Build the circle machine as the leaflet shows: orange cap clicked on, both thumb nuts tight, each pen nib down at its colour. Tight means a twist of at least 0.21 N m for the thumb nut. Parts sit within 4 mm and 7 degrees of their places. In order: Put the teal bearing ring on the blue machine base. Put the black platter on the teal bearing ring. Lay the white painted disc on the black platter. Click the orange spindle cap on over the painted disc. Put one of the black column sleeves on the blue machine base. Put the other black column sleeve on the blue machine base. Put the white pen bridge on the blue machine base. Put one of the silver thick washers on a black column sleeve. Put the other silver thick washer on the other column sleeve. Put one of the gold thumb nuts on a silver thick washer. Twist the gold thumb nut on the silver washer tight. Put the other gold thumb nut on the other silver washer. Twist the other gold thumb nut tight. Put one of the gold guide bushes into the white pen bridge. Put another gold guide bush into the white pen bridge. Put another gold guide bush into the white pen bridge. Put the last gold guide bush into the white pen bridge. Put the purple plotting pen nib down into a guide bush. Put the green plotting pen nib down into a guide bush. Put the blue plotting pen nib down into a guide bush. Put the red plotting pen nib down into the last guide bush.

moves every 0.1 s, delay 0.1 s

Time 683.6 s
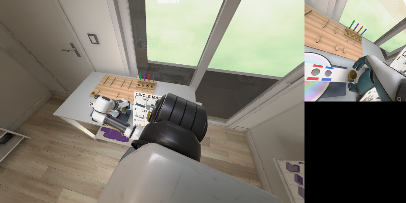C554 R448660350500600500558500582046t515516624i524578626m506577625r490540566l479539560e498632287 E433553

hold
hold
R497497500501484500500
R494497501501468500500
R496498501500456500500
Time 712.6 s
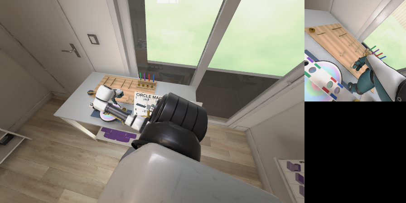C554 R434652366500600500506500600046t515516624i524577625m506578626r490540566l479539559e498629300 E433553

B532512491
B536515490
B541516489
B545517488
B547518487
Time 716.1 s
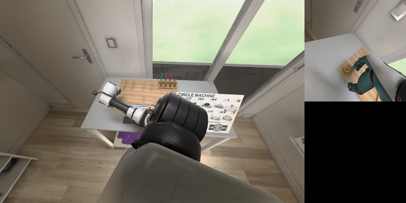C554 R425665383500600499467501594046t515516624i524577625m506578626r490540566l479539559e497624310 E433553

R490520518501478501500
R490518517500479501500
R494516511501484501500
R497514505501491501500
R500509501501496500500
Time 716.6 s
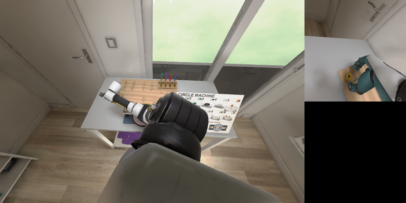C554 R422675390500600500442500581046t515516624i524577625m506578626r490540566l479539559e495620315 E433553

R500503499
hold
hold
R500498499
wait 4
R501497498
hold
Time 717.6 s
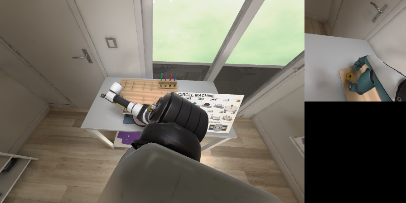C554 R421676390500600500441500581046t515516624i524577625m506578626r490540566l479539559e494620315 E433553

hold
hold
R501506499499500501500
R500514498
R500517498
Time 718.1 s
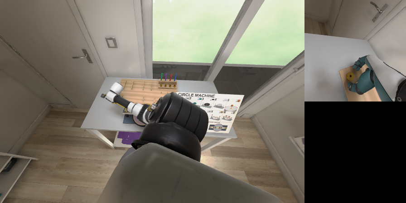C554 R422678390500600499441500581046t515516624i524577625m506578626r490540566l479539559e494620315 E433553

R500513498
R500506499
hold
R500498499
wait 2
Rt500512500i500488500m500488500
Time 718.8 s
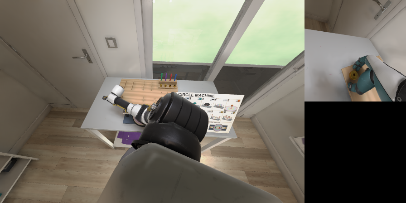C554 R421682390499600499441500581046t515516624i524577625m506578626r490540566l479539559e493620314 E433553

Rm500487500
Rt500511500i500489500m500489500
Rt500504499i500497499m500497499
Rt501511497i499496498m500496497r500500497l500500498
Rt501518494i499493497m499492496
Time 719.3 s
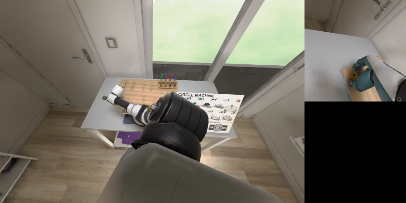C554 R421682389499600499441500581024t515527624i524566625m507566625r490540565l479539559e493620314 E433553

R501493497500499500500t501519494i499492497r500500497l501500497
R503483493t501519494i499490497m499490496r500500497
R507470486500498500500t502518495r500500497l501501498
R511460477500497500500i498490498r500500497l500500498
R515456469500494500500r500500497l500500498
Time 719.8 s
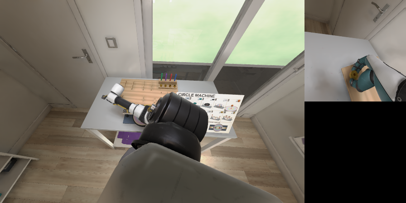C554 R424673385499600499439500579022t515529624i524566625m505566625r490540561l479540555e500623313 E433553

R519455464500490500500
R523458461500486500500r500501497l500501498
R527462459500483500500
R531469457499481499500
R534476456499481499500t502517494m501491497r500501499l500501499
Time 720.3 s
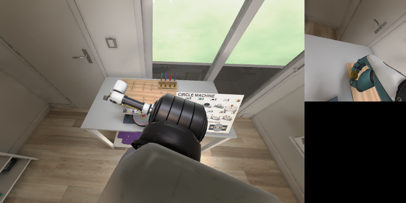C554 R436654365500600501421499561022t515529624i523566625m505566624r490541557l479540552e525621316 E433553

R535483456499483499500
R534489456499485500500
R527495463499488500500r499501499l500501499
R518501475499491500500
R508505488
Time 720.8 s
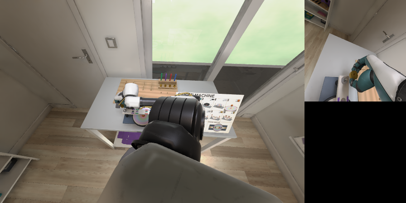C554 R449651349499600500410499544022t515529623i523565625m507566625r490542556l478542551e550605325 E433553

R501505496499498499500
R498503499
R498501499
R499501499
hold
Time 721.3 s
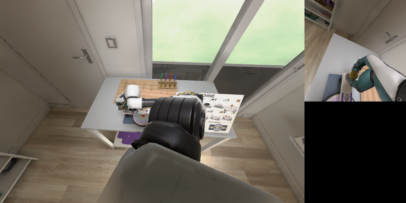C554 R450653349500600500410500543022t515529623i523565625m507566625r490542556l478542551e551605324 E433553

hold
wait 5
R498500499
hold
hold
hold
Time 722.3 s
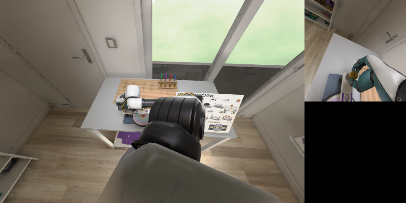C554 R449653349500600500410500543022t515529623i523565625m507566625r490542556l478542551e550606323 E433553

R498499499
R498501499
R498503498
R498505498
R498505499
R499506499
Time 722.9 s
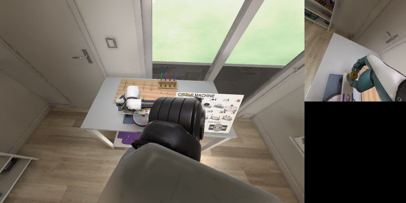C554 R449655349500600500410500543022t515529623i523565625m507566625r490542556l478542551e549609320 E433553

R499505499
R500507499500500500500
R498496500
hold
hold
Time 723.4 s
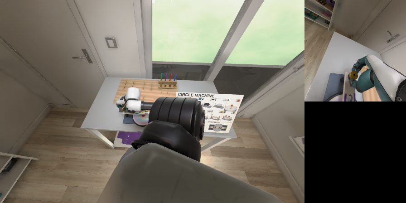C554 R449656349500600499410500543022t516528623i523565625m507565625r490542556l478542551e549609320 E433553

hold
hold
hold
R499494499
R499490499
R499491499
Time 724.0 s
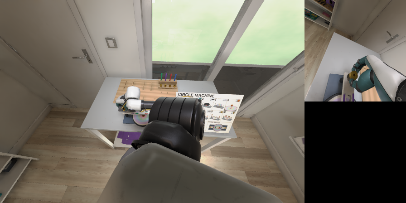C554 R449654349500600500410500543022t515528623i523565625m507565625r490542556l478542551e550608322 E433553

hold
R499499499
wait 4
R499500499
R499502499
R499504499
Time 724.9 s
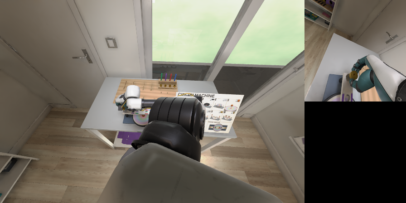C554 R449654349500600499410500543022t515528623i523565625m507565625r490542556l478542551e550607322 E433553

R499505499
R499506499
R499506499
R499505499
R499505499t501519495i499490497m499492498r500501500
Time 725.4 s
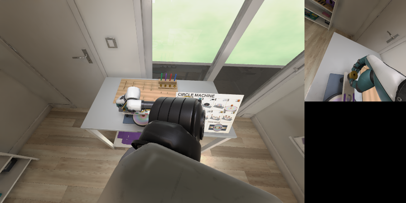C554 R449657349500600499410500543022t515528623i523565625m507565625r490542556l478542551e549610319 E433553

R499504499
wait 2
Rt501513496i499494498m500495498
Rt500504499i500498499m500498499
Rt500499500i500501500m500501500
Rt500497500i500503500m500503500
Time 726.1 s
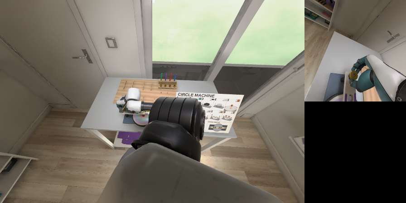C554 R449658349500600499410500543024t515527624i524565625m506566625r490543556l478542551e549611318 E433553

Rt500495500i500505500m500505500
Rt500483500i500517500m500517500r500498503l501498503
Rt500474500i500526500m500523500r500497504l500499503
Rm500521500r500498506l501498506
Rt500488500i499512500l500499504
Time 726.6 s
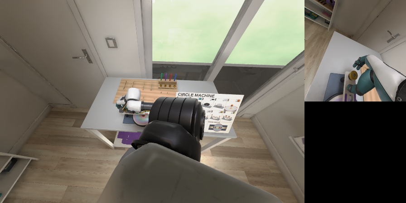C554 R449658349500600499410500543076t515501624i524592625m506592626r490540561l478540556e549611318 E433553

Rm501505500
Rr500500502l500500502
Rr500500502
R498499500r500500502l501500502
R492499503r500500502
R484499506
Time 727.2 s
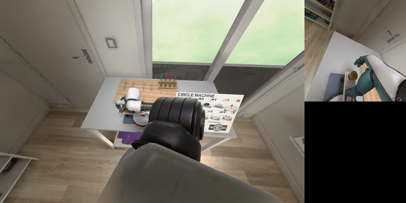C554 R448658349500600499410500543080t514499624i523594625m507594626r490540565l479539559e548612317 E433553

R479499506
R478499503
R482499500
R486498498
R486498498t502505501
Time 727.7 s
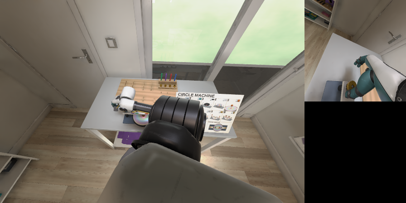C554 R440658350500600499410501543087t514492623i523594625m507594626r490540566l479540559e536621313 E433553

R484498500t502508501
R484498504t501510502
R486498509t498512502
R492498514t496511501
R498499516t494509500
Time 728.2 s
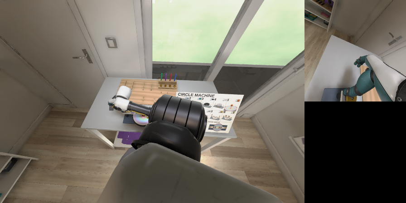C554 R435658353500600499410500544078t521501625i523594625m507594626r490540566l479540559e529624312 E433553

R505499515t492504500
R510499511t492501500
R513499505t495497500
R514498500t498495499
R512499494t500494499
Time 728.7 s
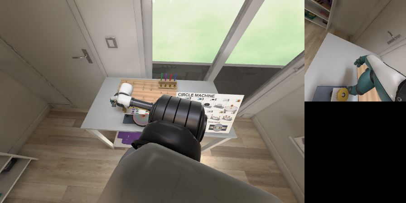C554 R439658357500600500410500543072t510507625i523594625m507594626r490540566l479540559e534619317 E433553

R510499489t502492499
R506499486t504492500
R502499484t507492500
R495498484t509494500
R489498486t511498500
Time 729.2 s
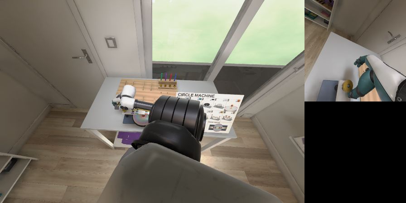C554 R441659352500600500410500543085t510494623i523594625m507594626r490540566l479540559e538619314 E433553

R484498491t511502501
R482498497t510505501
R483499504t505507501
R487499509t500507501
R493499513t497505501
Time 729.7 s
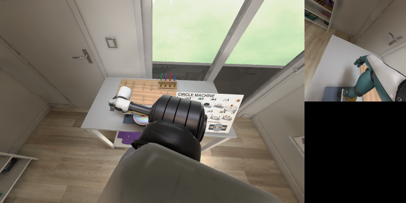C554 R435659353500600499410500543080t523499624i523594625m507594626r490540566l479540559e530624311 E433553

R499498514t495504501
R504498513t493502500
R509499511
R513500506t490497499
R516500501t490494499
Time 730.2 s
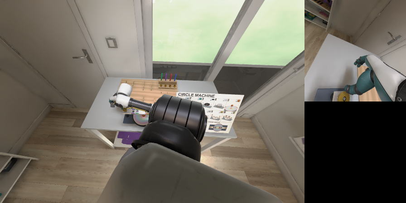C554 R437658358500600499410500544071t519508625i523594625m507594626r490540566l479540559e532620316 E433553

R515500494t491490499
R513499488t495488499
R508499484t500488499
R502499483t504491499
R494499484t506495500
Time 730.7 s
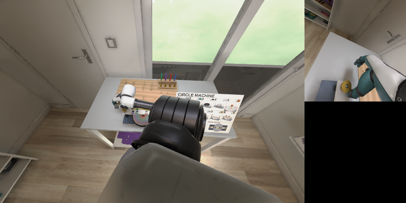C554 R442658353500600500410500543084t507495623i523594625m507594626r490540566l479540559e538618315 E433553

R489499487t507499500
R486499493t506503501
R484499499t505506501
R485499504t504508502
R486498509t500509501
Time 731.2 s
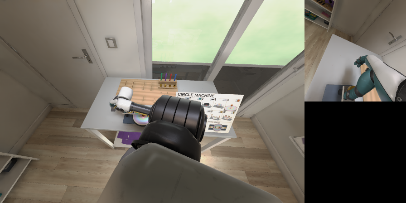C554 R436659351500600499410500544087t520492623i523594625m507594626r490540566l479540559e531624310 E433553

R492499513t497510501
R497499516t494510501
R504499515t492508501
R510500513t490505501
R514501507t489500500
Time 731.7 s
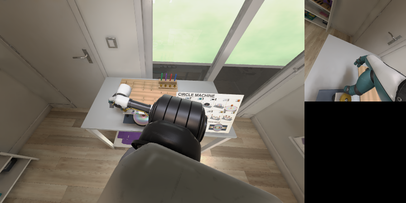C554 R436658357500600499410500544072t518507625i523594625m507594626r490540566l479540559e531621315 E433553

R515500501t492496499
R514499494t493492499
R511498489t498491499
R506498486t501492499
R501499484t505492499
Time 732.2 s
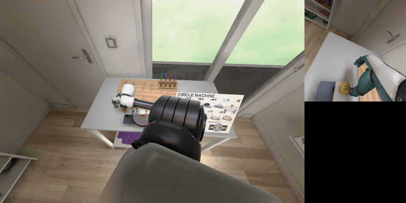C554 R442659354500600500410500543080t505499623i523594625m507594626r490540566l479540559e538617316 E433553

R495499485t508495500
R490499487t511498501
R485498492t512501501
R482498497t512505502
R482499504t507508501
